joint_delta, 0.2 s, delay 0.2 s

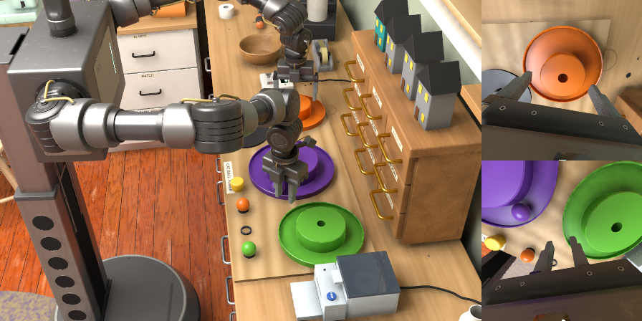R joints 100 20 -116 86 -68 11 105, 593 -188 951, 0 0 -100, 78 -63 0, 32. L joints 100 21 -123 66 -65 20 -143, 656 278 945, 0 0 -100, 99 -17 0, 110. Torso joints 780. Base. Camera 529 -1305 2020, -3 76 -65, 100 -1 -5

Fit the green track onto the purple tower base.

R493506502496500496495500 B500500500
